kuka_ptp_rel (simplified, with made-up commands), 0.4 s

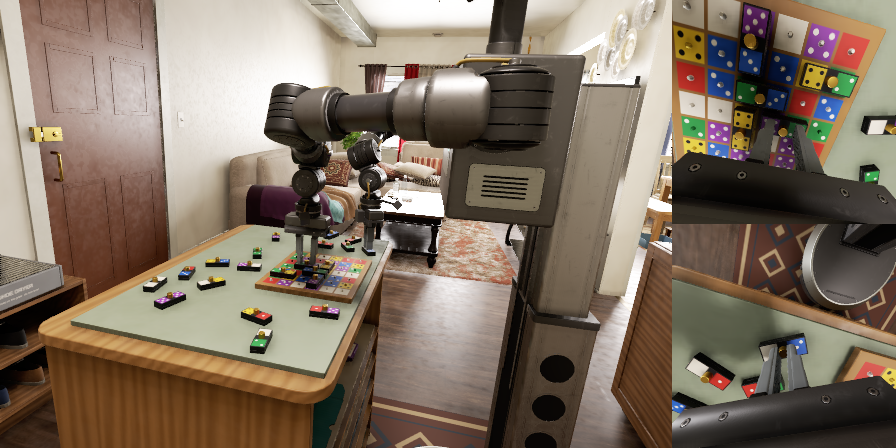R joints 88 51 -121 136 -67 -24 143, 324 -319 40, 0 0 -100, -46 89 0, 10. L joints 88 -15 -111 76 -70 3 90, 457 -88 53, 0 0 -100, 100 -4 0, 25. Torso joints 791. Base. Camera 179 870 413, 20 -95 -25, -97 -22 5

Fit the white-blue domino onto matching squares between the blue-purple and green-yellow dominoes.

R: PTP_REL {A1 5.49, A2 -0.07, A3 1.54, A4 3.83, A5 -3.23, A6 5.11, A7 3.12}
R: GRIP(0.2)
L: PTP_REL {A1 2.11, A2 1.29, A3 1.93, A4 2.83, A5 -1.57, A6 0.83, A7 0.75}
